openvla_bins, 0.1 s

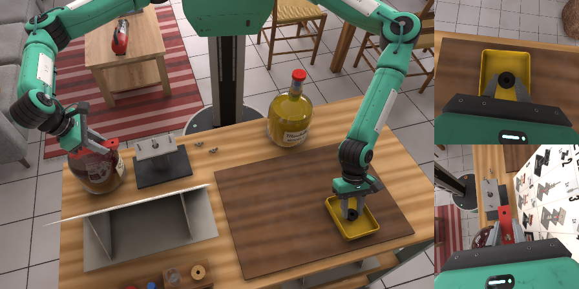R -323 3 885, 49 40 77, 29 76 -58, 26. L 421 212 980, 13 91 40, -98 16 -6, 37. Base. Camera 975, -4 -59 -81

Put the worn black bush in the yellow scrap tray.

128 128 128 128 128 128 0 128 129 129 128 128 128 64 128 128 128
